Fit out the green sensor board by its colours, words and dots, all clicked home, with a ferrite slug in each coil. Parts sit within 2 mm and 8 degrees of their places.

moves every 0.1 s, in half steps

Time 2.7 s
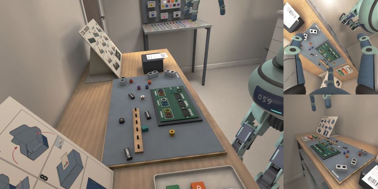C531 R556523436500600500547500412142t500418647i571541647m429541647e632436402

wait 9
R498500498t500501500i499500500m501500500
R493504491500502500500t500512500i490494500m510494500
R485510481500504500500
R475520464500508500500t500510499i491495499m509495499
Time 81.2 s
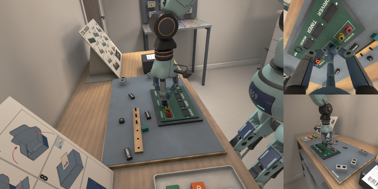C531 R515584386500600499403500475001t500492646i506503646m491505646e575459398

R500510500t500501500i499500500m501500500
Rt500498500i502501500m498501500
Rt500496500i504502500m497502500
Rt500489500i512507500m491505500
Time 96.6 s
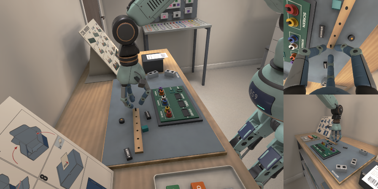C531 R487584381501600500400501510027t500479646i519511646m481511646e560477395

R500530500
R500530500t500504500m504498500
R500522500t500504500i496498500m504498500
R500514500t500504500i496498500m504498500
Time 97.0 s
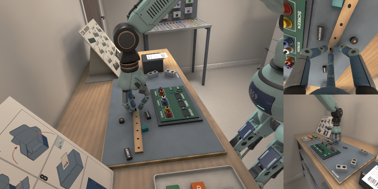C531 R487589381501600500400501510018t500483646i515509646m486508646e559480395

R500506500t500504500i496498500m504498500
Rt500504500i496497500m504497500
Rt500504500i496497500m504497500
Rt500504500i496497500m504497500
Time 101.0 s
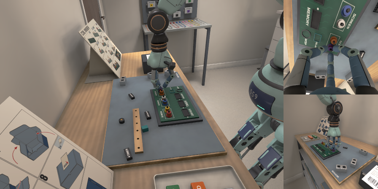C531 R513585411500600500400500510024t500479646i517509646m483509646e574460409

R500494500
R500486500
R500480498
R497482488500498500500
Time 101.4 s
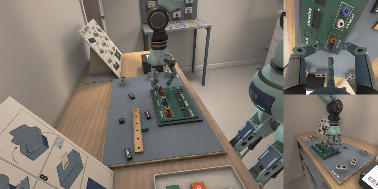C531 R513583411500600500400500510048t500468646i528516646m472516646e575459409

R492490473500494500500
R486496449500490500500
R482498426500486500500
R479498414500484500500
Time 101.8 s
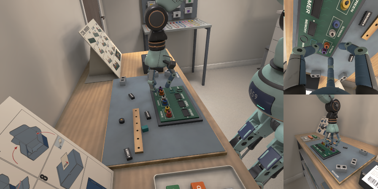C531 R511580403500600500400500504049t500467646i528516646m472516646e575460404

R475498410500482500500
R477500408500482500500
R475502406498482500500
R477502408498482500500
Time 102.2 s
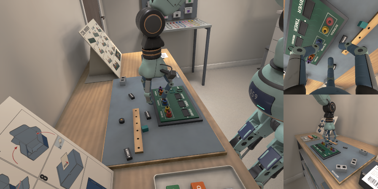C531 R505580380501600500401501489049t500467646i528516646m472516646e571464395

R477502410498482500500
R479504412500482502500
R480508420500484502500
R484514443498488500500
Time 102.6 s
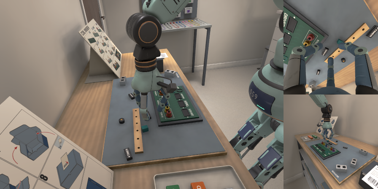C531 R500581361500600500403500476049t500467646i528516646m472516646e568470386

R492518471498492500500
R497512490
hold
hold
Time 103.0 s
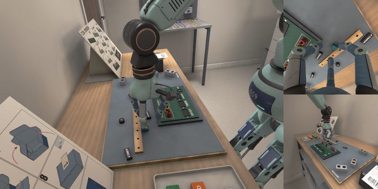C531 R499584357500600500404500472049t500467646i528516646m472516646e566473384

R500516500500498500500t500505500i495498500m505497500
R500532498t500511500i490495500m510494500
R500536498500498500500t500511500i490494500m510494500
R498528500t500511500i490494500m510494500
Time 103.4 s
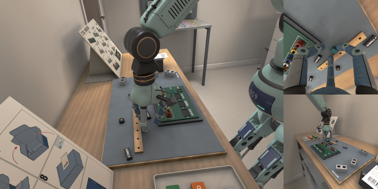C531 R499588357501600500404500471035t500475646i522513646m478513647e564476383

R500520502t500511500i490494500m510494500
R500510500t500502500i497498499m504498499
Rt500506498i492495496m509495496
Rt500508496i489494493m512494493
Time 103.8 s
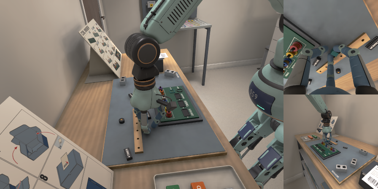C531 R499592357500600500404500471017t500484646i515508646m486507647e563477383

Rt500509495i487493493m513493493
Rt500505497
Rm512497494
R504498498i488498495
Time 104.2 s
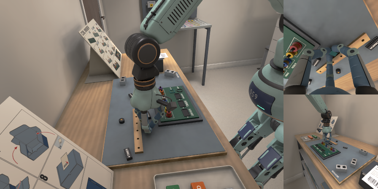C531 R499592357500600500404500471008t500492642i513503644m487503645e563477383

R509498493
R515500485
R522500480
R526500476
